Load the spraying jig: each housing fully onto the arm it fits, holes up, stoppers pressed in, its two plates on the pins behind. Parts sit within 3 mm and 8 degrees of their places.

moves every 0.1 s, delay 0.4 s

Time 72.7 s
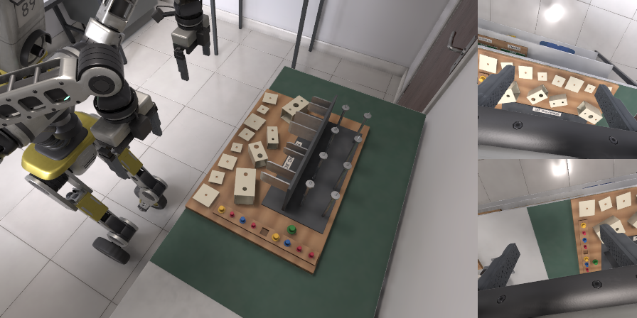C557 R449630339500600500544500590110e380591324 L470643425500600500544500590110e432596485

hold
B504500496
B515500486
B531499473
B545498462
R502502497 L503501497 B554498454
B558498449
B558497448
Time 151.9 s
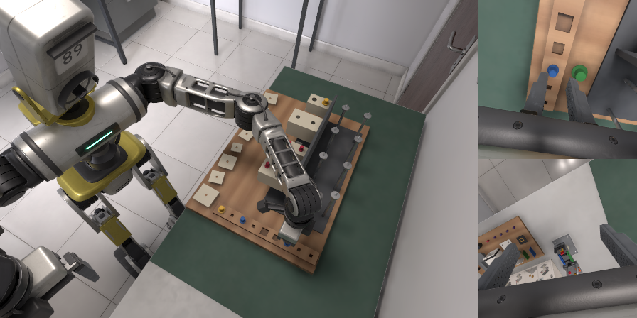C557 R430631267500600500567500574110e362597279 L535704319500600499548501588026e508651385

hold
L501506500
L501513500
L500514500
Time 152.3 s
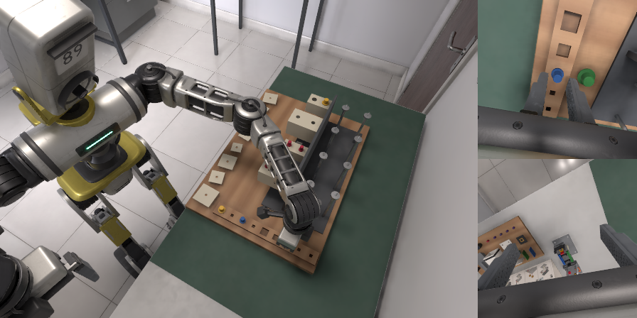C557 R430630267500600500567500574110e362597279 L535706318500600500548500588026e508652385

L500511500
L500506500
hold
hold
L500500500500500500474
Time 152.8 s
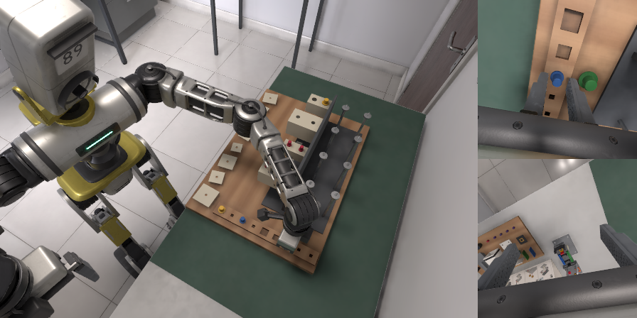C557 R430631267500600500567500574110e362597279 L536711318500600500548500588026e508654385

hold
hold
hold
L500498500
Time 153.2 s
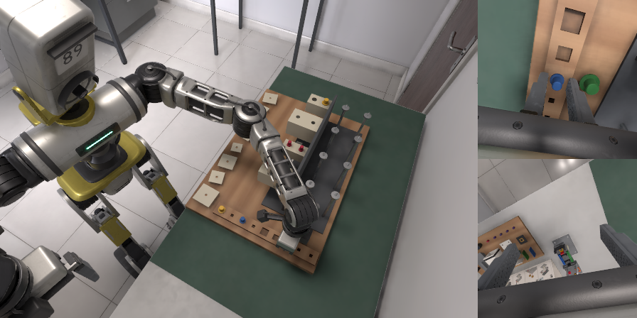C557 R430631267500600500567500574110e362597279 L536712318500600500548500588020e508654385

L500492500
L500483501
L502468507
L504455514
L505444519e506471515
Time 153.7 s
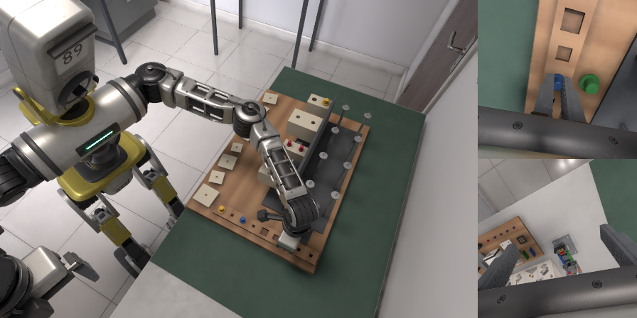C557 R430631267500600500567500574110e362597279 L536711318500600500548500588011e508654385

L506440523501500500500e504469516
L508443531e504472523
L511451539
L515467551
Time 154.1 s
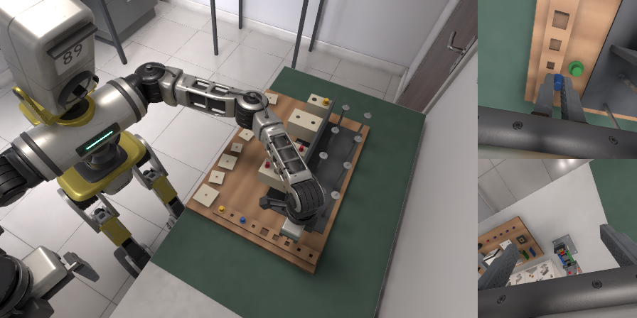C557 R430630267500600500567500574110e362597279 L537693323500600499548501588011e510645390

L516483560
L518494564
L518499565
L518501565
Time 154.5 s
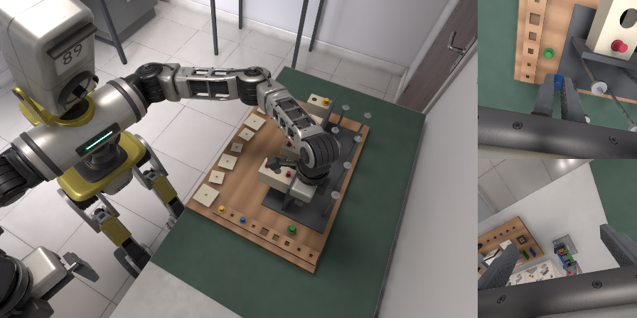C557 R430631267500600500567500574110e362597279 L542672340500600500548500588011e512636403

L518501565e493503547
L518500564
L517500562
L515502556
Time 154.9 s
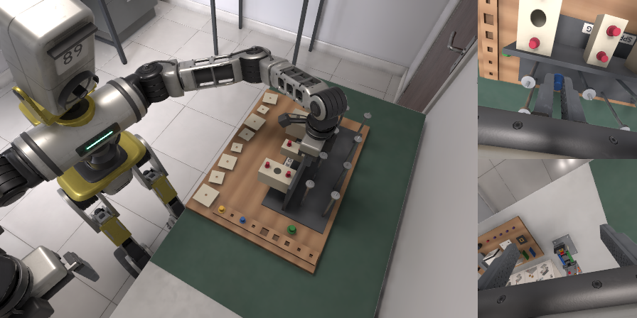C557 R430631267500600500567500574110e362597279 L549670368500600500548500588011e513639425

L513504546
L509509530
L505513516
L502510506
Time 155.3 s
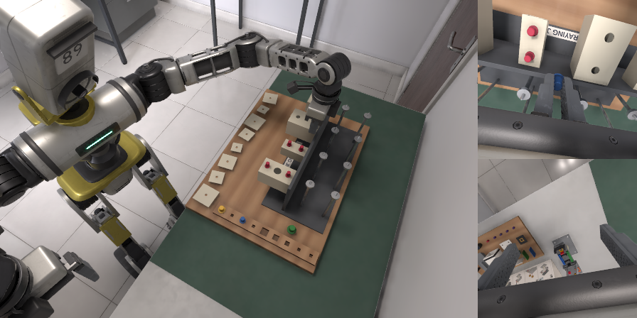C557 R430631267500600500567500574110e362596279 L557671394500600500548500588011e508641442

hold
hold
hold
L500503500
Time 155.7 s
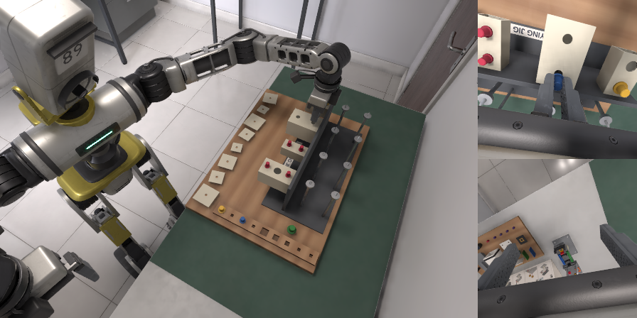C557 R430631267500600500567500574110e362596279 L559675403500600500548500588011e507643447

L500507500
L500511500
L500513500
L500521500
L500528500500500500500
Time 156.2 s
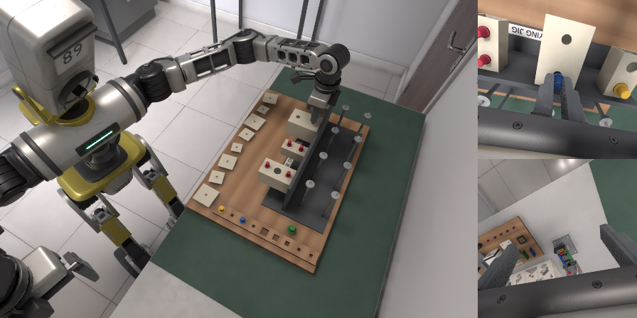C557 R430631267500600500567500574110e362596279 L559676403500600500548500588011e506643447

L501518500
L501503500
L501501500
L501500499
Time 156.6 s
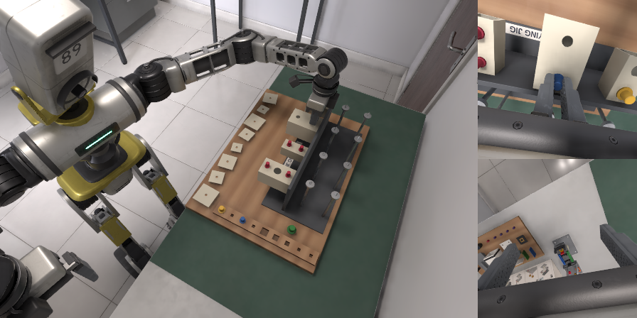C557 R429630267500600500567500574110e362596279 L559679403502600499548500588012e506644449

hold
hold
L501500499500500500519
hold
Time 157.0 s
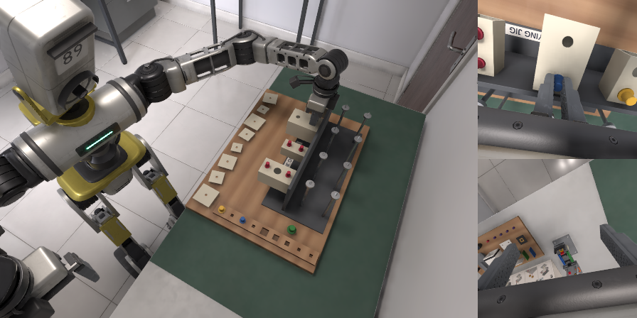C557 R430631267500600500567500574110e362597279 L559679403500600500548500588011e506644448

hold
hold
hold
hold
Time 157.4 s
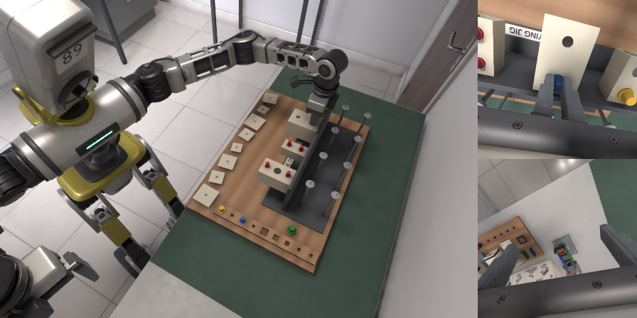C557 R430630267500600500567500574110e362596279 L559679403500600500548500588026e506644447

L500498500
L500490500
L498480498e501491496
L488472489
L477468476
L472471460
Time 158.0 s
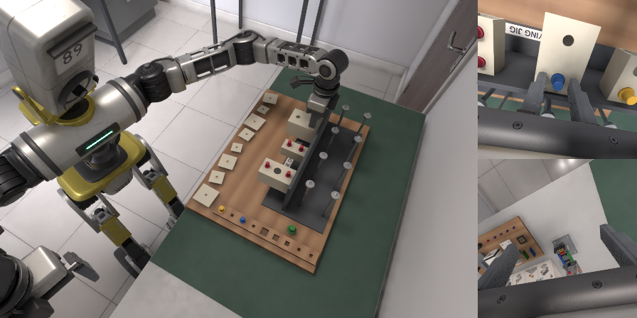C557 R430630267500600500567500574110e362596279 L559678403500600500548500588030e507644447

L473477448e508485474
L477487440e508480467
L480495437e507479462
L482499435e506484456
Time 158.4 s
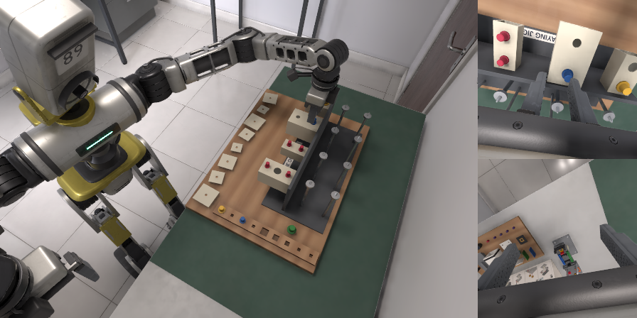C557 R430630267500600500567500574110e362597279 L553666396501600500548500588030e508639443

L483502435e505490452
L486511437e503497451
L489522441e501503454
L494540452e501512464
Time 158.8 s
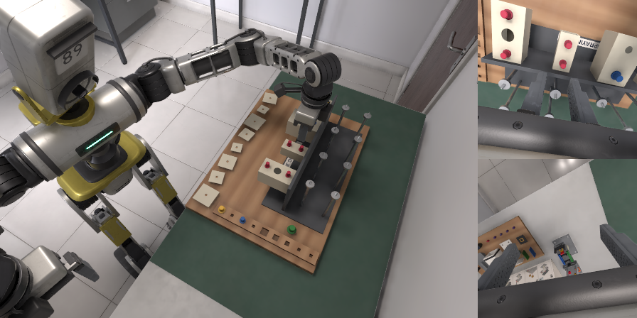C557 R430630267500600500567500574110e362596279 L543661370500600500548499588030e511631426

L500553464
L505561474
L506562478
L505556482
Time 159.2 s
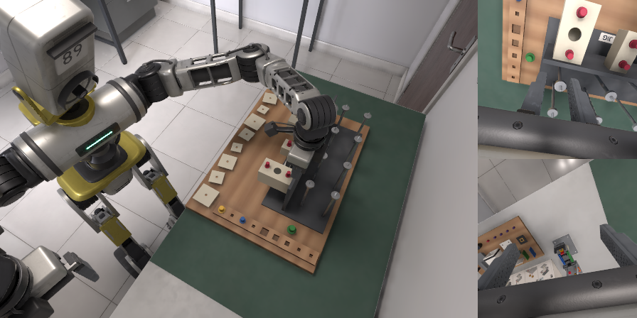C557 R430630267500600500567500574110e362597279 L537668343500600500548500588030e512632406

L504546486
L503534492
L502524495
L501512498
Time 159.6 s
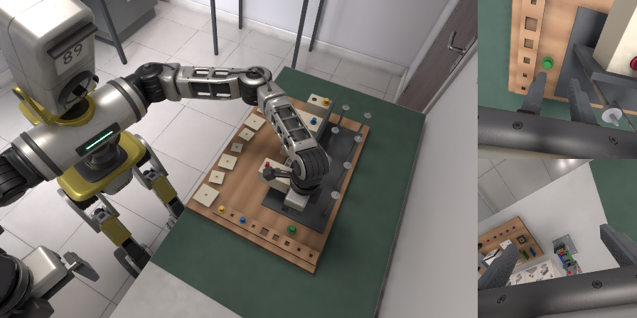C557 R430630267500600500567500574110e362597279 L539693332500600500548500588030e512644398

hold
hold
hold
L500500500
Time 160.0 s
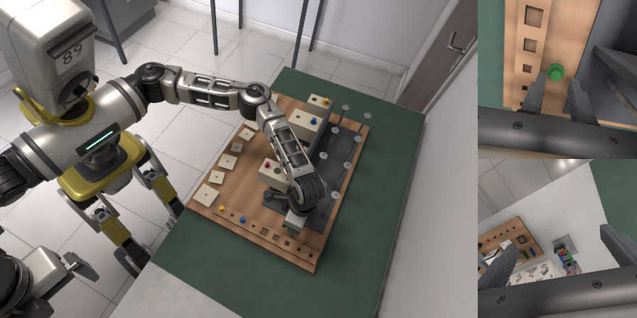C557 R430630267500600500567500574110e362597279 L540707328500600500548500588030e511649394

L500503500
L500510500
L500513500
L500512500
L500509500
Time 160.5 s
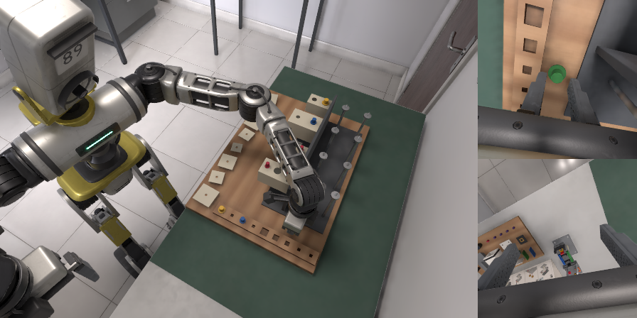C557 R430631267500600500567500574110e362597279 L540707328500600500548500588030e511649395

hold
hold
hold
L500499500500500500470
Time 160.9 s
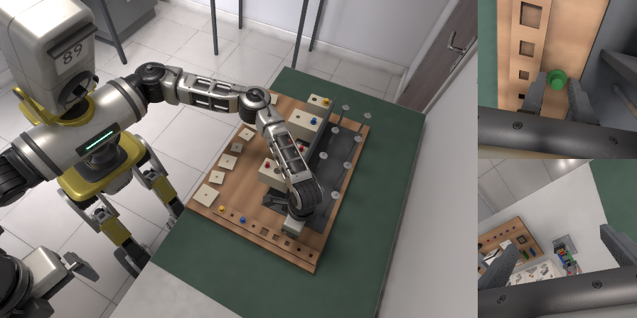C557 R430631267500600500567500574110e362597279 L540712328500600500548500588030e511652394

hold
L500500500
hold
L500496500
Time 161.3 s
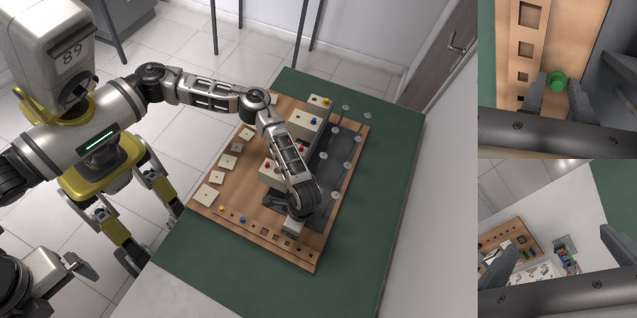C557 R430631267500600500567500574110e362597279 L540713328500600500548500588016e511652394

L500489500
L498477501
L495466502
L493457504e501477507
L492453505
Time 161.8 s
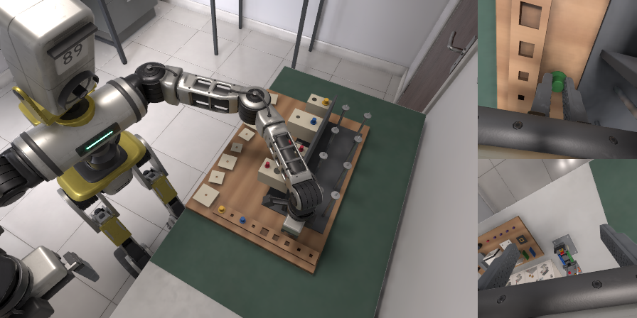C557 R430631267500600500567500574110e362597279 L540710328500600500548500588015e511651395

L491451506
L490451507
L488455513
L486464523
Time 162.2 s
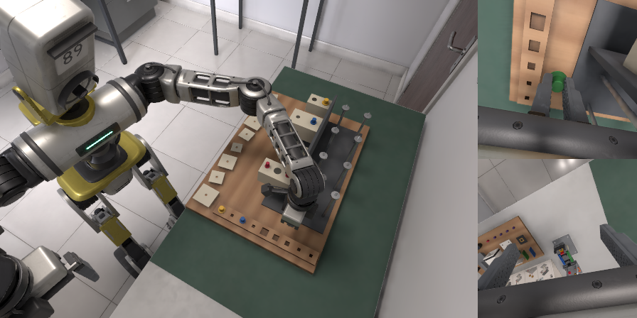C557 R430630267500600500567500574110e362597279 L537693330501600500548500588015e512643397

L486476535
L488490544e503498544
L491500545e501502546
L495505542e499505541
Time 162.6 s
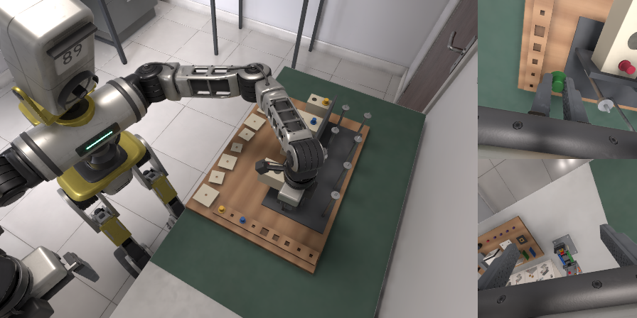C557 R430631267500600500567500574110e362597279 L532674336501600500548500588015e512635403

L498508532
L499512519
L500511508
L500506502
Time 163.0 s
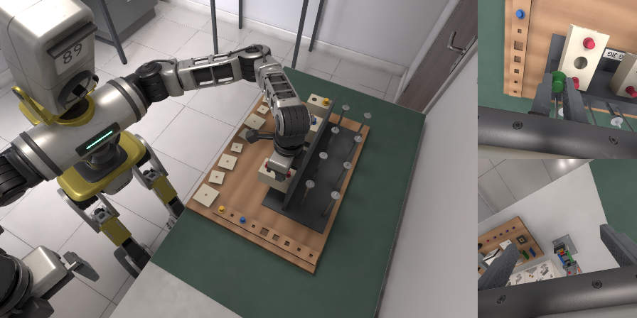C557 R430630267500600500567500574110e362596279 L528672354501600500548500588015e513636422

L500502500
hold
hold
L500504500
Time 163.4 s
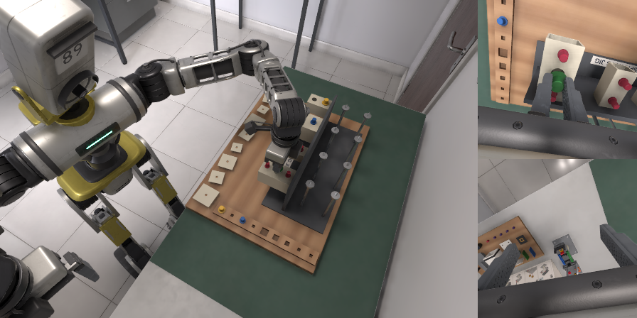C557 R430631267500600500567500574110e362596279 L528676359500600500548500588015e512638428

L500508500
L500510500
L500513500
L500521500
L501529500
